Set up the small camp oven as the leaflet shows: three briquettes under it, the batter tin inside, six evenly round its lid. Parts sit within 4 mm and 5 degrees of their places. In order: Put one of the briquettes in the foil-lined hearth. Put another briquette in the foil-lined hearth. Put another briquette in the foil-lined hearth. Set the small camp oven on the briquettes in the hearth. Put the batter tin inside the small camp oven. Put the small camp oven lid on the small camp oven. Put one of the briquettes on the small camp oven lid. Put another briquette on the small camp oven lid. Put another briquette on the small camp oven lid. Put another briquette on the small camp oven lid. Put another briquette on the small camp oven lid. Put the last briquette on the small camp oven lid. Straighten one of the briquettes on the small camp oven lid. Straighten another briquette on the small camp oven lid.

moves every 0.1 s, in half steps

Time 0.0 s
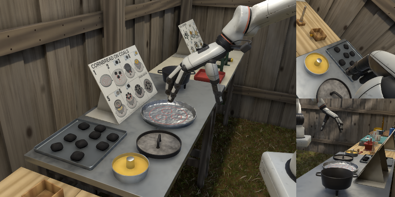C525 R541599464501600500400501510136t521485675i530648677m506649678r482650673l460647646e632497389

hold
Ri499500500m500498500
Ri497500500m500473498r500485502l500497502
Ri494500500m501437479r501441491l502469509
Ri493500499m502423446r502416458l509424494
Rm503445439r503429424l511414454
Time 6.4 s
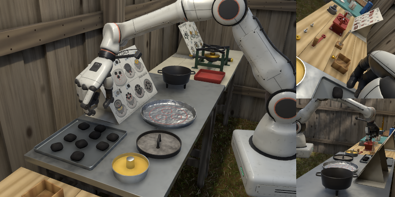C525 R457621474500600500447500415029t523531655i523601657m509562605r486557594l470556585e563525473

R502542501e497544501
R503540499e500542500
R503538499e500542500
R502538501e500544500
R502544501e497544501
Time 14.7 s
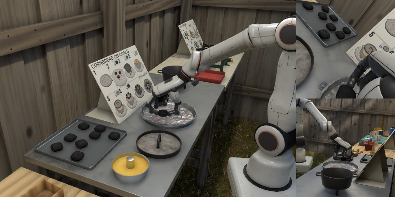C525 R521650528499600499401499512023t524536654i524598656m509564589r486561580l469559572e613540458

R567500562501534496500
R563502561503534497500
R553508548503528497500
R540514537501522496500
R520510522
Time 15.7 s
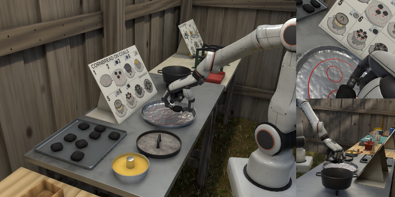C525 R537653543500600500409500541023t524536654i524598656m509564589r486561580l469559572e615540455

hold
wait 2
R498500499
hold
R501500498
hold
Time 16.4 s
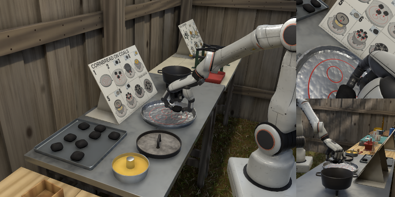C525 R537653543500600500409500541023t524536654i524598656m509564589r486561580l469559572e615540455

Rt499503499i501496498
R500508500
R499522502499498502500
R497530501
R499528502
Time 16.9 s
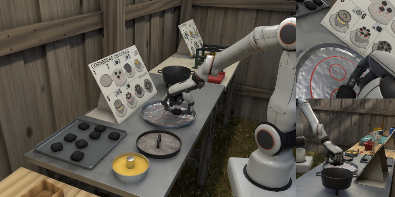C525 R537658543500600500408500540024t523536654i524597655m509564589r486561580l469559572e613540457

R500520500
R501514498
R500508500t500502500i500498500
Rt501500500i500499500
Rt500499500i500501500
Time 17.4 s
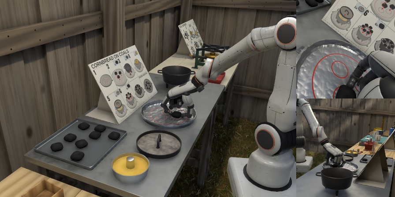C525 R537661543500600500408500540025t523535655i524598656m509564589r486561580l469559572e612540460

Rt500498500i500502500
hold
hold
R501500498t500499500m500499504r500499502l500499502
Rm500499508r500498506l501496504
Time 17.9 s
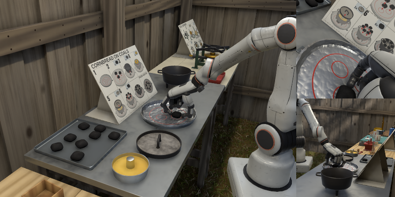C525 R537661543500600500408500540027t523533655i524599656m509563591r486560581l469558573e612540459

Rm500499508r500498505l501497507
Rm500500508l501499505
Rm500499507r500499503l501500503
R500488500m500499506l500500502
R500466500r500500503l500500502
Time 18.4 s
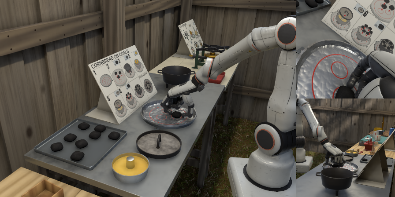C525 R537659543500600500408500540026t523533655i524599656m509562603r486558587l469556580e612540459

R497446497500498500500i499501500m500500502r500500503l500500502
R492434493498494499500m500500502r500500503l501500502
R478440484498488499500t500498501i499502501r500500503l501500502
R461460471500478500500r500500503l501500502
R450482461500470500500i500501501l500500502
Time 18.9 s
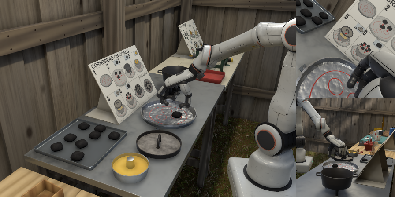C525 R532646540500600500405500531029t523532655i523601657m509562605r486558592l470556583e615540454

R443496457498466499500r500499502
R439502455498464499500
R438504455499464502500
R438502453499464502500
R438502453499464502500
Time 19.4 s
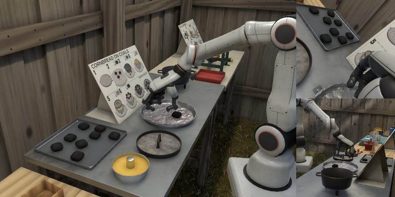C525 R514646527501600500400501495029t523531656i523602657m509562605r486557593l469556584e610541461

R440504453497466501500
R438506453497464503500
R439504455499464504500
R438504455499464502500
R438504453497466501500
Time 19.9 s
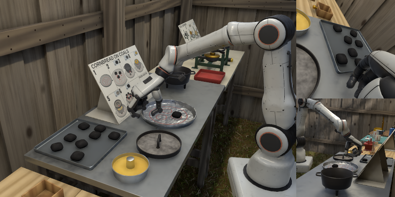C525 R499647516501600501406501465029t523531656i523602657m509562605r486557593l469556584e599543469

R440504453497466501500
R439504455499464504500
R438504455499464504500
R440504453497464501500
R440502453497466501500
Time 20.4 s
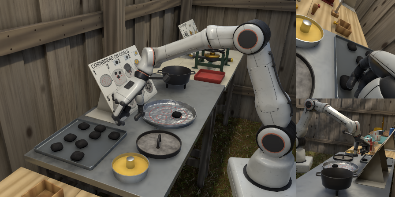C525 R481648502501600500425501434029t523531656i523602657m509562605r486557593l469556584e585548475

R440504453499466502500
R442506454499466502500
R447510458499468502500
R456516468499474502500
R471514479497482501500
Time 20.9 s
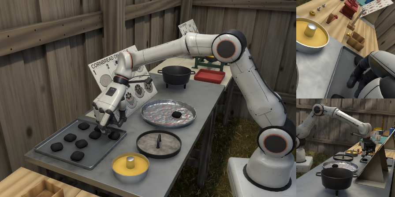C525 R466651492501600500447501415029t523531656i523602657m509562605r486557593l469556584e569556479

R489506490
hold
hold
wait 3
R502498501
hold
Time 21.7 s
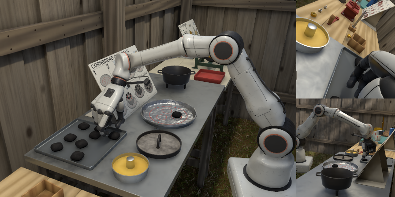C525 R465651491500600499449499414029t523531656i523602657m509562605r486557593l469556584e567558479

hold
hold
R505500510502488501500
R509506518502480501500
R507522515500486500500
R504534506500494500500
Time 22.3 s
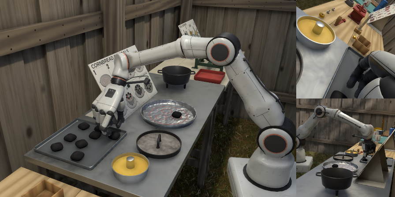C525 R466654494500600500457500410029t523531656i523602657m509562605r486557593l469556584e564560481

R502530501
R501520498
R499514491
R495508483
R494510481
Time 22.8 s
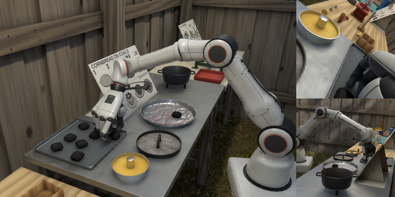C525 R466659493500600500458500409029t523531655i523602657m509562605r486557593l469556584e563561481

R495510485t500500501
R497510490
R501510496t500501501
Rt500504499i500497499
Rt501506498i500495499
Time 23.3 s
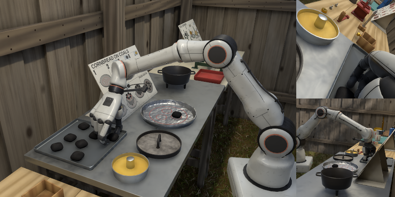C525 R465660491500600502458502409030t522530656i523601657m509562605r486557593l469556584e562561480

R502508501
Ri500495500
Ri500497500
Ri500499500
Rt501504499i500499499
Rt501506499i501497499m500500496r500501497l501500497
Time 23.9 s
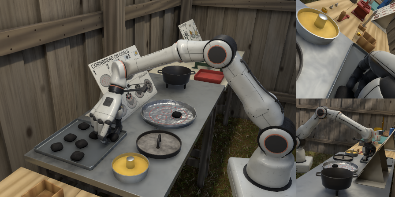C525 R464660491500600502458502409024t523533655i524596656m509562605r486557593l469556584e562562480

Rt501507499i501496499m500499495r500500496l501501496
Rr500500496
Ri500496499m500500495r499500496l501501496
Rm500500495r499500496
Rr500501496l501501497
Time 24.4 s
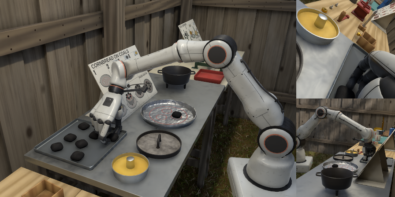C525 R464660491500600502458502409022t523535655i524595656m509561597r486557587l470557579e562562480

R503504499m500500496r500501496l500501497
R503496499m500500496r500501496l500501497
R503482499
R504466501m500501497r500501497l500501497
R504456501
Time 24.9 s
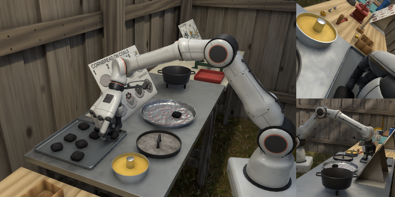C525 R465657490500600501458500409021t524536655i524595656m509561592r486558582l469558574e563561480

R503460499t501505499i501495499m500502498r499502498l500501498
R501466498
R500480500
R502492501t500505498i500497499m500501499r500502499
Rm500500501r500501500l501499501
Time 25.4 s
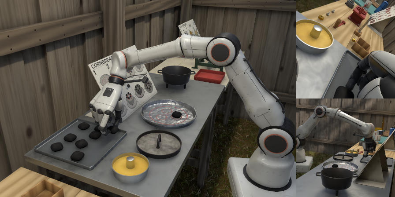C525 R465650491500600500458500409022t524536655i524594656m509564590r486561580l469560573e564560479

Rt500504498i500498499m500500502r500500501
Rt500503499i500498499
Rt500501500i500499500m500500499r500500499l500501500
Rt500499500i500499500l500501499
Rt500498500i500501500
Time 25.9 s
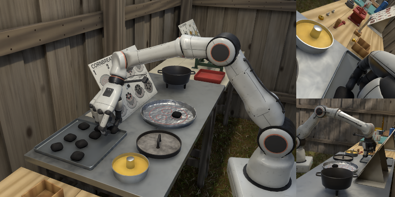C525 R465650491500600500458500409023t524535655i524595657m509563590r486560580l469560573e564560480

Rt500498500i500502500
Rt500497500i500503500
Rt499495503i499506501m500499504r500499502l501498503
Rt499497501m500499508r500498506l500498504
Rt500499500m500498510r500499505l501497508
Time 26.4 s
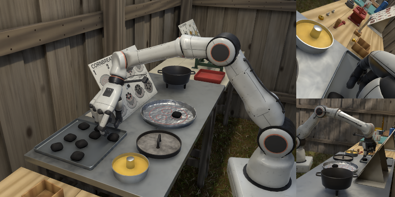C525 R465650491500600500458500409030t523531657i523601658m509562596r486558584l469558576e564560480

Ri500501500m500500509r500498509l500499505
Rm500500507l500500504
Rr500499507l501500502
Rm500500503r500500503l501500502
Rr500500502l501500502
Rl500500502
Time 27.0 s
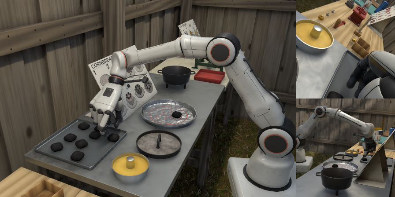C525 R465650491500600500458500409029t523531656i523602658m509562605r486557593l469557582e564560480

R501498498500498500500
R503500497500492500500l500499501
R505502498500484500500l501499501
R505502498500480500500
R506506496499480497500
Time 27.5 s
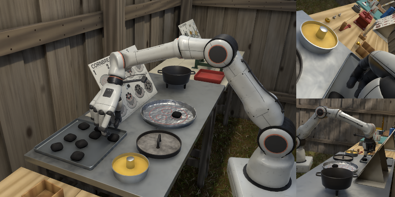C525 R465651490499600500467500406029t523531656i523602658m509562605r486557594l470556584e562561480

R505522498499488497500
R503538499
R502540501
R503530499
R502522501
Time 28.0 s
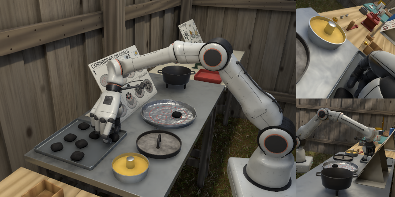C525 R466659490501600499472500404029t523531656i523602658m509562605r486557594l470556584e559565481

R502516501
R502510501
Rt500505499i500496499
hold
hold
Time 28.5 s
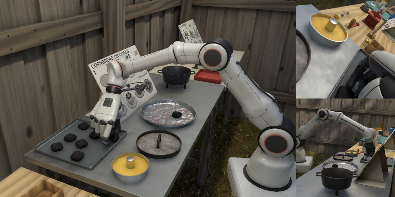C525 R465660490501600501472501404025t523534655i523599657m509562605r486557594l470556584e559565481

Rt501502500i501496500
Rt501501499i501498499
Rt501504499i501496499m500500496r500501497l500500497
Rm500499495r500500496l501500496
Rt501504499i500495498r500500496l501501496
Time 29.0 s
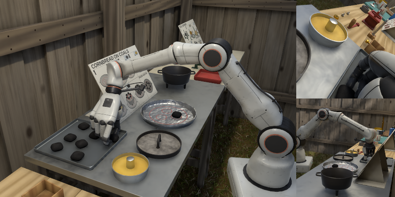C525 R465661489501600501472501404022t523536654i524598656m509562602r486557591l470556582e559565481

Rm500500495r500500496l501501496
Rm500500495r500500496
Rr500500496l500501497
R504498501m500500496r499501496l500501497
R504486501m500500496r499501496l500501497
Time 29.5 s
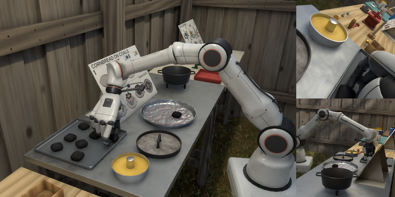C525 R465661489501600501472501404021t523537654i524597656m509561596r486557586l470557577e559565481

R504472501
R502458501m500501496r500501497l500501497
R502458501
R500460500
R501472498m500502499r500502498l500501499
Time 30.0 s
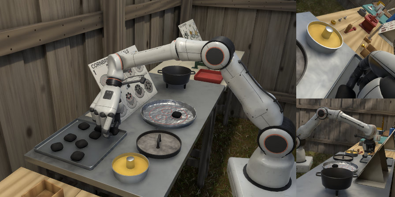C525 R466652490500600500472500404022t524536654i524597656m509562590r486558581l469559573e561563481

hold
hold
Rr499502499
R502498501
R509498510500506500500
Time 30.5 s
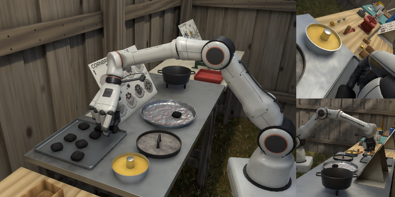C525 R466650490501600500472500404023t524536654i524597656m509564589r486561579l469560572e561563481

R523498525500518500500
R537498539500528500500
R543496547500534500500
R544498550500536500500
R545498552502536501500
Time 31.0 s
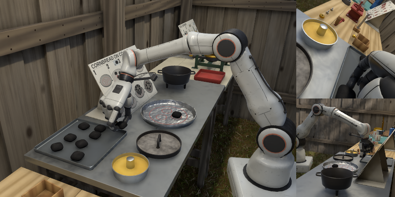C525 R475650500501600499448500414023t524536654i524597656m509564589r485561579l469560572e572555481

R546498550502536501500
R547496548502536501500
R546498550502536501500
R546498550502536501500
R546498550500536500500
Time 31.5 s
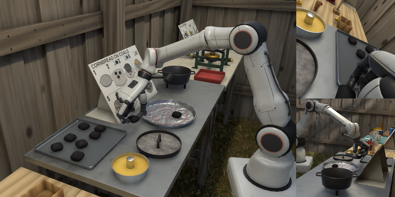C525 R487650514500600499422500437023t524536654i524597656m509564589r485561579l469560572e585549479

R544496550500536500500
R546498550503536499500
R546498550503536499500
R544498550502536501500
R544498550502536501500
